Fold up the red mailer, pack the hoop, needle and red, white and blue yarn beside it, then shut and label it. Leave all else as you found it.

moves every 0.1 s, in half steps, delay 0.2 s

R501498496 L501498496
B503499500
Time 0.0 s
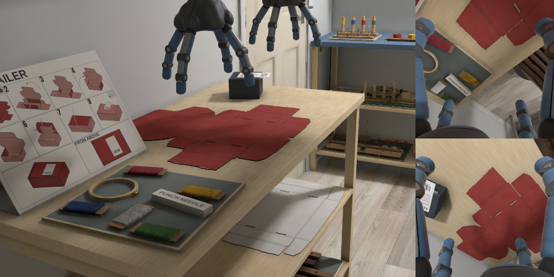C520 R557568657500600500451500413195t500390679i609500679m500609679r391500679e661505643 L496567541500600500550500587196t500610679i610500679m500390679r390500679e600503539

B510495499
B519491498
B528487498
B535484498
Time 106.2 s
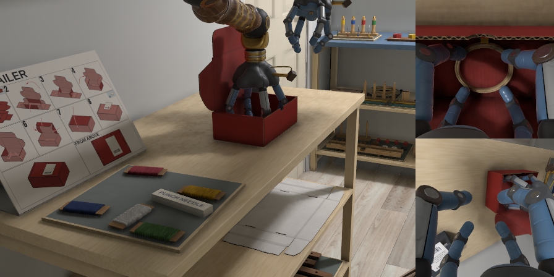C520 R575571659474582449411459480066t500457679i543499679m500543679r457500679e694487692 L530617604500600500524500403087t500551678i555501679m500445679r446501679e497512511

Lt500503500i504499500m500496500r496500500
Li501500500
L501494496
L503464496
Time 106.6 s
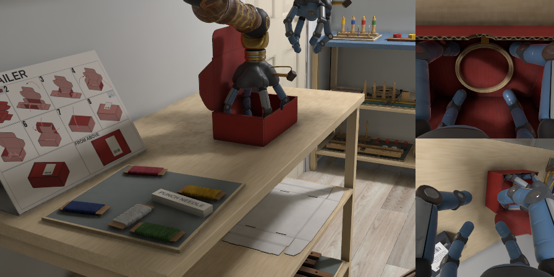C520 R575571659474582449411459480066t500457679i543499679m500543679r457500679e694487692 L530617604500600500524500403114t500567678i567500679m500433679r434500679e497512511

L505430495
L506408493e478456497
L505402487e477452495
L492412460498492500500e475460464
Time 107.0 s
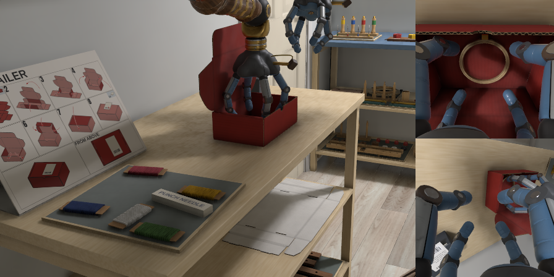C520 R575571659474582449411459480066t500457679i543499679m500543679r457500679e694487692 L531606603500600500524501403114t500567679i567500679m500433679r433500679e495509510

L478432428498484500500e476470430
L466458401500480500500e480480400
L457478385500476500500e488486381
L454486378498474498500e498488373
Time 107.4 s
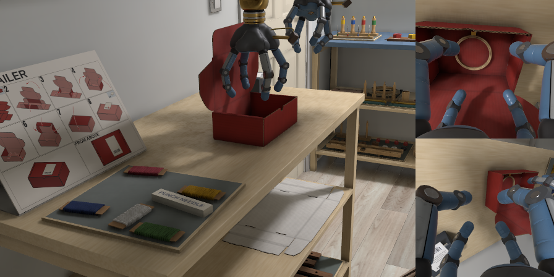C520 R575571659474582449411459480066t500457679i543499679m500543679r457500679e694487692 L528589593499600501532501405114t500567679i567500679m500433679r433500679e489500500

L454484378498474498500e506482373
L454484380498474500500e514480374
L446486387498472500500e522480378
L426490403498464500500e526484395
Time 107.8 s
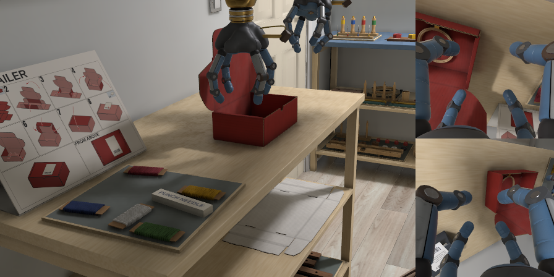C520 R575571659474582449411459480066t500457679i543499679m500543679r457500679e694487692 L517585567500600501550501413114t500567679i567500679m500433679r433500679e488496471

L403490425498454500500e525486419
L387494454498444500500e518496455
L385498472498438500500e510506480
L412500451498438500500e520510463
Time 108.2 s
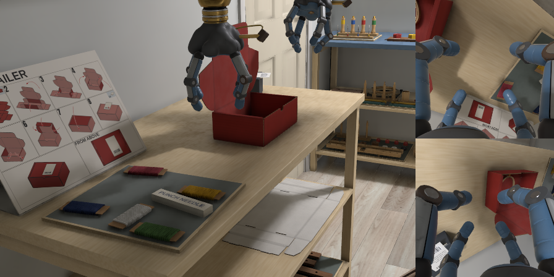C520 R575571659474582449411459480066t500457679i543499679m500543679r457500679e694487692 L499582548500600501574501433114t500567679i567500679m500433679r433500679e494492446

L446500415500440500500e539508431
L489498387500448502500e557504406
L522498376500460502500e571504396
L534500376500464502500e579500396
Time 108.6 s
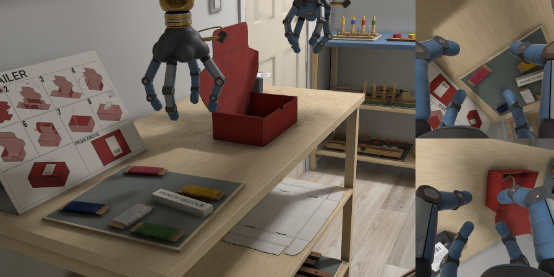C520 R574571659474582449411459480066t500457679i543499679m500543679r457500679e694487692 L482583534501600500597499474114t500567679i567500679m500433679r433500679e500494435

L533500382500466500500e583496405
L526500403498472500500e571494427
L519500428498478500500
L512500462498488500500
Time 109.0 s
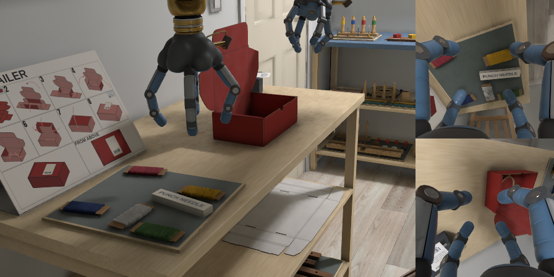C520 R575571658474582449411459480066t500457679i543499679m500543679r457500679e694487692 L488582510500600501600500499114t500567679i567500679m500433679r433500679e518494411

L504500489
hold
hold
L485522485t500497500i497500500m500503500r503500500
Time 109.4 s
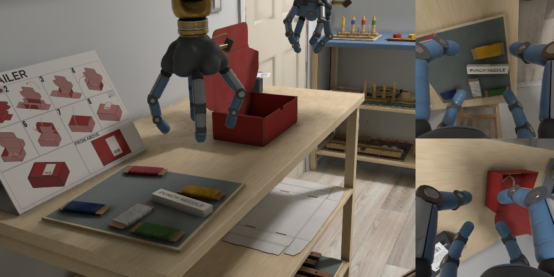C520 R575571659474582449411459480066t500457679i543499679m500543679r457500679e694487692 L491583500499600500600501509114t500567679i567500679m500433679r433500679e527493404

L465548470500498500500t500492500i492500500m500508500r508500500
L454564464t500488500i488500500m500512500r512500500
L449568461500498500500t500488500i488500500m500512500r512500500e503518507
L452568463t500488500i488500500m500512500r512500500e500518508
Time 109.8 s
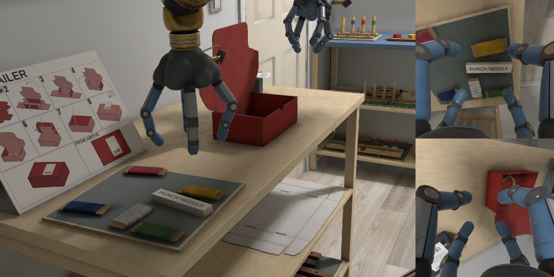C520 R575571659474582449411459479066t500457679i543499679m500543679r457500679e694487692 L487588497500600500600500510108t500563679i564500679m500436679r436500679e527495404

L460566467t500488500i488500500m500512500r512500500e502524509
L476560479502498502500t500489500i488500500m500512500r512500500e504528511
L492554490t500497499i495500499m500504499r505500499e501526513
L500542498500500502500t500488495i481500493m500519493r519500493e499522512
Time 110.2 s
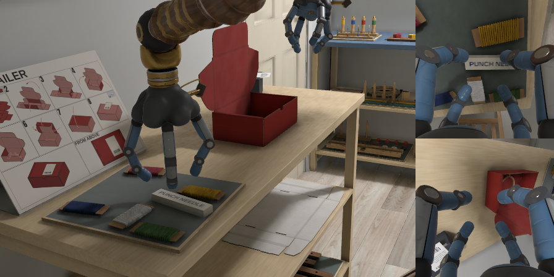C520 R574571659474582449411459479066t500457679i543499679m500543679r457500679e694487692 L476604489501600500599499511077t500548679i550500679m500451679r451500679e528500406

L500528500t500498500i496500500m500504500r503500500
L502524500t500492498i488500496m500512496r512500496
L502522500t500505503i506500503m500494503r495500503
L502512500t500498500i495500499m500504499r505500499
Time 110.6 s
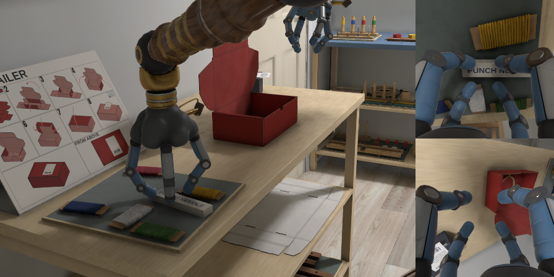C520 R575571659474582449411459480066t500457679i543499679m500543679r457500679e694487692 L475614488500600500599500512054t500537677i536500676m500464676r465500676e529505408

L502502498t500504502i507500503m500493503r493500503
Li504500502m500496502
Lt500502501
Lt500498501i499500501m500501501r501500501
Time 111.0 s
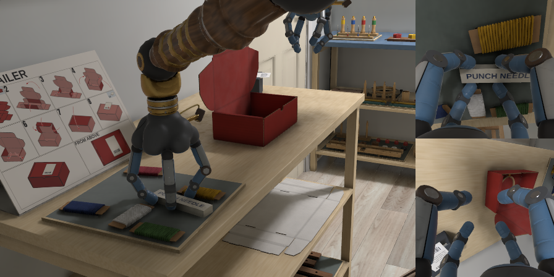C520 R575571659474582449411459480066t500457679i543499679m500543679r457500679e694487692 L475617488500600500599500511056t500538678i536500677m500463677r464500677e529507408

Lt500496500i496500500m500504500r504500500
Lt500495500i495500500m500505500
Lt500495500i495500500m500505500r505500500
Lt500495500i495500500m500505500r504500500
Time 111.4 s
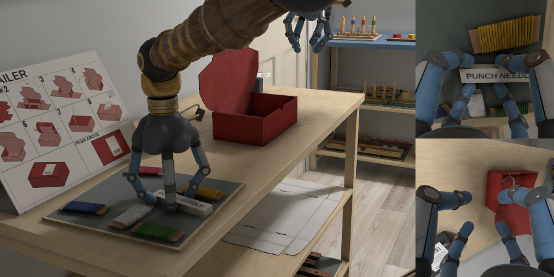C520 R575571659474582449411459480066t500457679i543499679m500543679r457500679e694487692 L475617488500600500599500511054t500537679i537500679m500463679r463500679e529507408

Lt500495500i495500500m500505500r504500500
Lt500499500i499500500m500501500r501500500
Lt500496498i495500497m501506497r506501497
Lt500493496i490499495m501511495r511501495
Lt500491496i487499494m501513494r514501494
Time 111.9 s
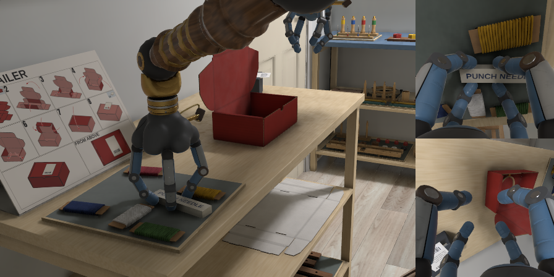C520 R575571659474582449411459480066t500457679i543499679m500543679r457500679e694487692 L475617488500600500599500512046t500532680i532501679m499467680r466499679e529506408

Lr512502495
L500494500i490496496m503509496
L500486500r511505495
L502460498i492494497r509506496
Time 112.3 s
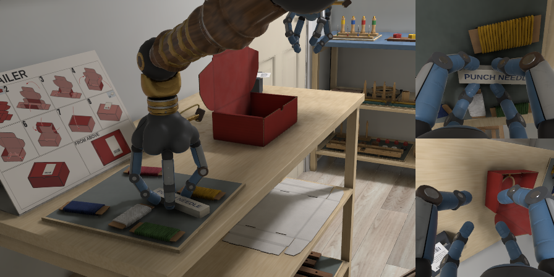C520 R575571659474582449411459480066t500457679i543499679m500543679r457500679e694487692 L475617488500600500599500512039t500530678i528503677m497471677r470497677e529507408

L502432498m505508497r509507497
L502416498e491454484
L503414505t500493497i491494496r509508496e486452487
L504422529500508500500e472464504
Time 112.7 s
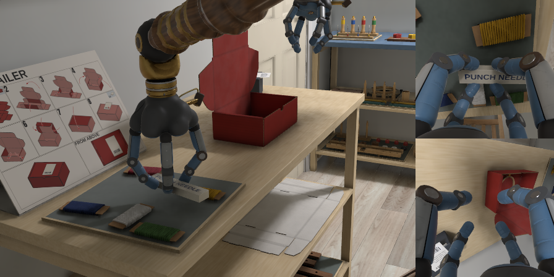C520 R575571659474582449411459479066t500457679i543499679m500543679r457500679e694487692 L475606489500600500599500512039t500530678i529503677m497471677r470497677e529503406

L504436558500516500500e456476525
L507462593500522498500i492493496m507508496r509509495e433492555
L509488621500530498500e420506581
L509498635500532500500e418516597
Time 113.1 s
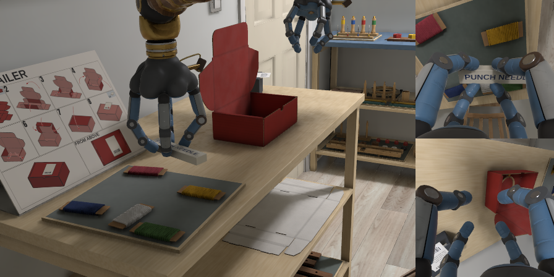C520 R575571659474582449411459479066t500457679i543499679m500543679r457500679e694487692 L475590497499600500600501503039t500530678i528502677m497471677r470497677e524494406

L511498633500532500500i492492496r509509496e423514604
L516498630500534500500e428510608
L527498624502538500500e439508606
L561498597502548500500i491491496m508508497e456500583
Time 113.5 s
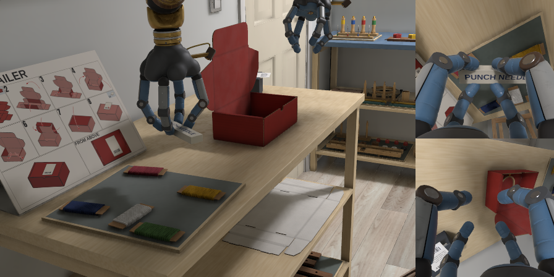C520 R574571659474582449411459479066t500457679i543499679m500543679r457500679e694487692 L477590527500600500598500479039t500530678i529502677m497471677r470498677e506496426

L596498567502560502500
L618498539502566502500
L625498528502566500500
L610500552500552498500m509508496e475504568
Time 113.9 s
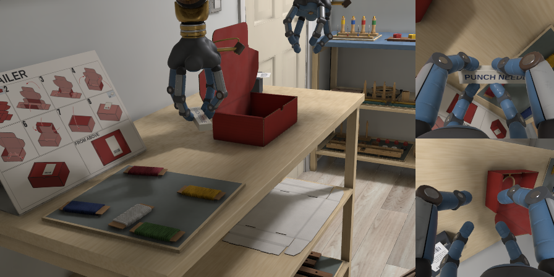C520 R575571659474582449411459480066t500457679i543499679m500543679r457500679e694487692 L493590547499600500581500441039t500530678i529502677m497471677r470498677e496496444

L591500584500538498500e469512608
L569500609500530498500e473518629
L555500618500524498500e481518637
L552500621500524498500e491516639
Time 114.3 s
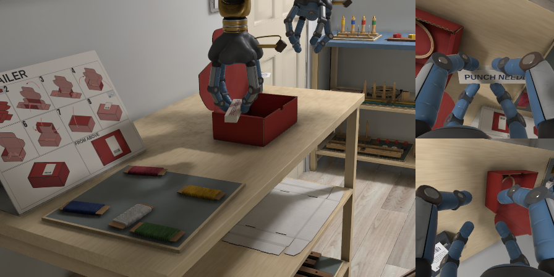C520 R575571659474582449411459480066t500457679i543499679m500543679r457500679e694487692 L516590562499600500554501416039t500530678i529502677m498471677r470498677e491497460

L551498619502524500500e501512639
L551498617502524500500e509508635
L550498613502522500500e516506628
L539498594502518500500e519502604
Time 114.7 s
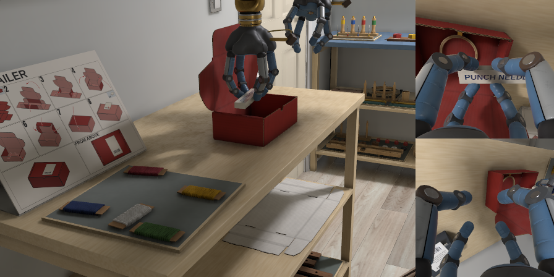C520 R575571659474582449411459480066t500457679i543499679m500543679r457500679e694487692 L525590586500600499539499408039t500530678i529502677m498471677r470498677e488500491

L528498569502514500500e517500575
L515498536504508501500e511502537
Le502500509
hold
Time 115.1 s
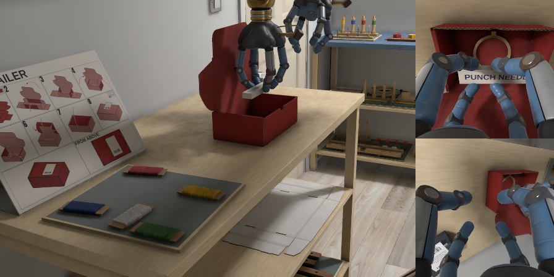C520 R575571659474582449411459480066t500457679i543499679m500543679r457500679e694487692 L535590609500600499524499403039t500530678i529502677m498471677r470498677e492500515

hold
hold
hold
L496530501t499492496i492491496
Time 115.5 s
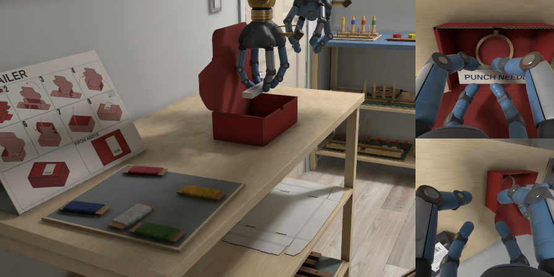C520 R575571659474582449411459479066t500457679i543499679m500543679r457500679e694487692 L535590609499600500524500403039t500530678i529502677m498471677r470498677e492500516

L491560502
L494574501
L496574499e519532508
L500566498e517526508
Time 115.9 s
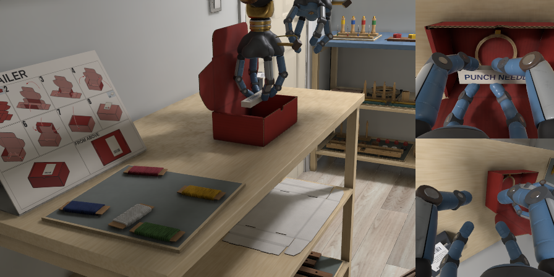C520 R575571659474582449411459480066t500457679i543499679m500543679r457500679e694487692 L534599610500600500524500403039t500529678i529502677m498471677r470498677e494504516

L500552498e515524505
L501538496e511520504
L501524496
L500512498
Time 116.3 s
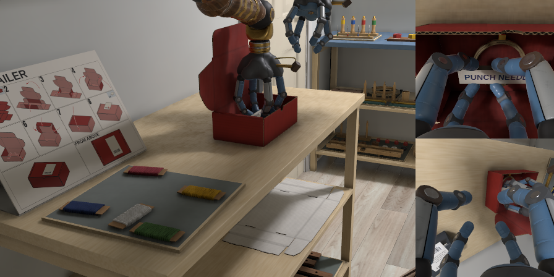C520 R575571659474582449411459480066t500457679i543499679m500543679r457500679e694486692 L534612610500600500524500403039t500529678i529502677m498471677r470498677e498510517

hold
hold
L501498496
L501498496
hold
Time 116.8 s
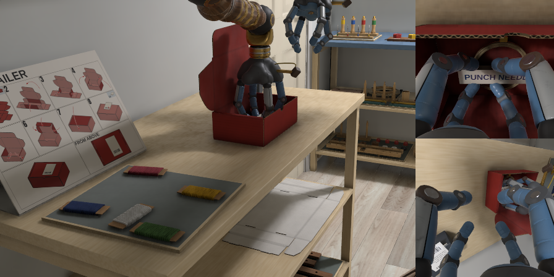C520 R575571659474582449411459480066t500457679i543499679m500543679r457500679e694487692 L533616610499600500524500403039t500529678i529502677m498471677r470498677e499512517

Lt499496498i496496498m504504498r505504498
Lt500501500i499500500m500501500r501500500
Li501500500m500499500r499500500
Lt500502500i502499500m500498500r498501500
Lt500502500i503499500m501498500r498501500
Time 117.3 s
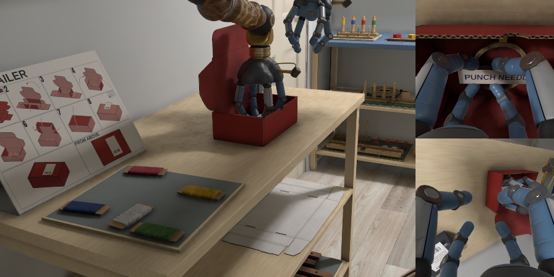C520 R575571659474582449411459480066t500457679i543499679m500543679r457500679e694487692 L534616610499600500524500403041t500530678i529503677m497470677r469496678e498512517

Lt500503500i503499500m501497500r497501500
Lt500510500i511498500m502490500r490502500
Li510498501m502490501r490503501
Lt500507501m502492501r493502501
